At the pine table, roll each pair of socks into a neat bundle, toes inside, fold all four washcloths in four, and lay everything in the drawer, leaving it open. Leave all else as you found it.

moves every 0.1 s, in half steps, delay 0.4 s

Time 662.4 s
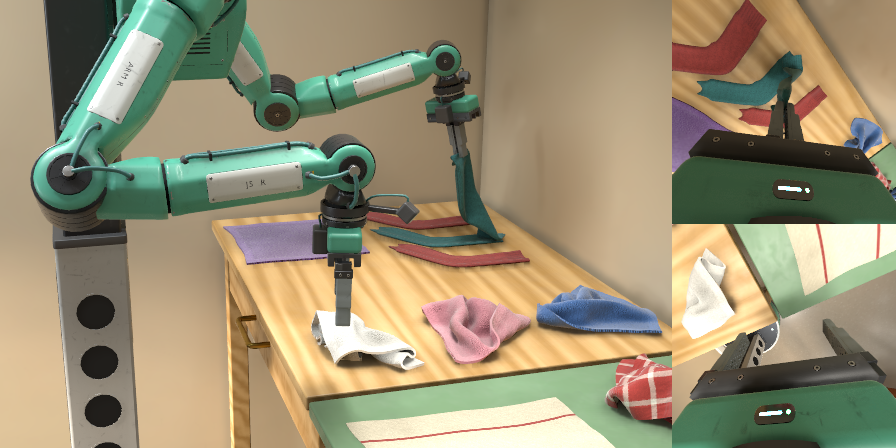C518 R504642583500600500501500400110e413591565 L570632777520598502575486436003e469601776

hold
hold
hold
hold
L496498503
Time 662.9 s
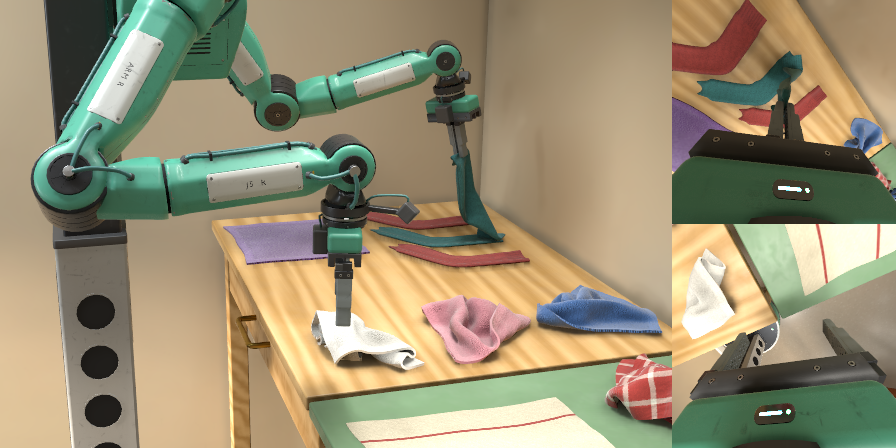C518 R504642583500600500501500400110e413591565 L570632777520598502575486436003e469601776

L492498516
L484500530
L480502537
L479504539
L479504539
L480504537498500499500
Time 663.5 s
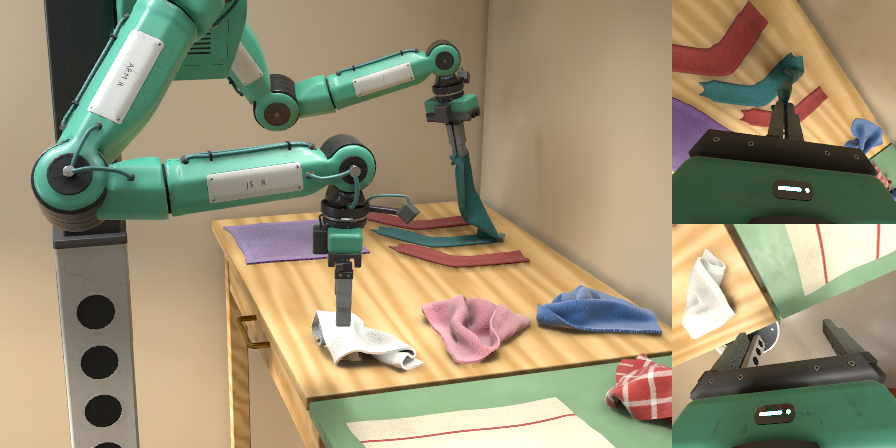C518 R504642583500600500501500400110e413591565 L569632780520598502575486436003e467602778

L479506534495500497500
L479506534490500497500
L478508533488500496500
L477508535488500496500
L478512533488502496500
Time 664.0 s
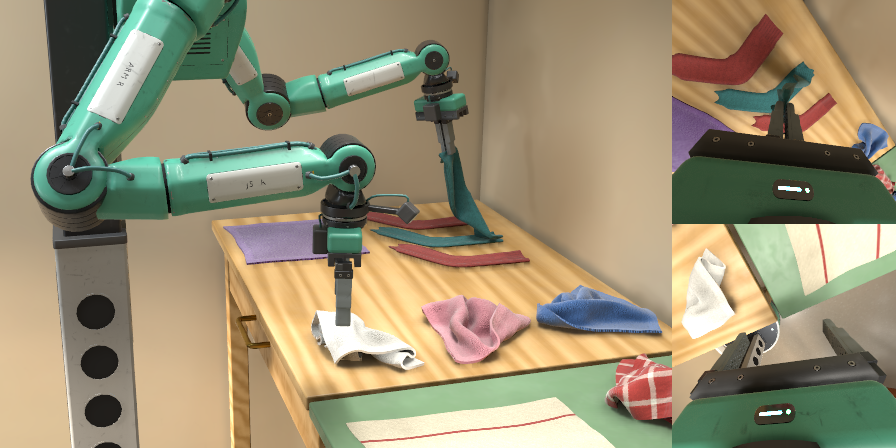C518 R504642583500600500501500400110e413591565 L564633790521598500575484436003e462602783

L480510530490502497500
L485506519494500499500
hold
hold
hold
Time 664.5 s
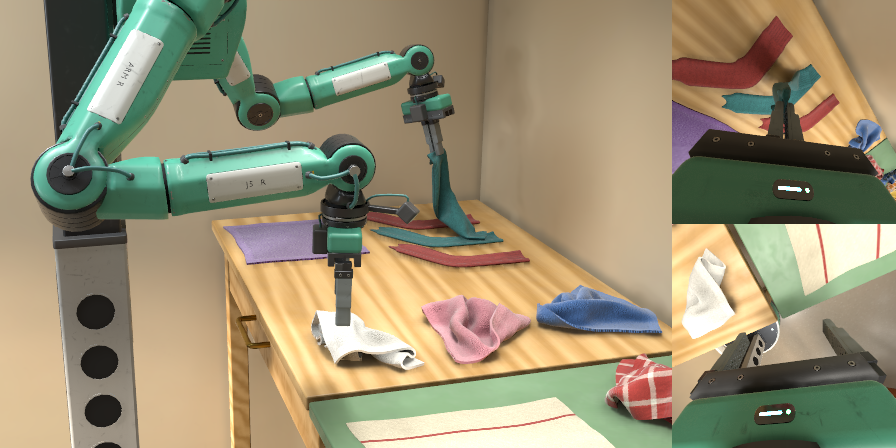C518 R504642583500600500501500400110e413591565 L558636799524597490574475437003e456603787

hold
hold
hold
L496500498
hold
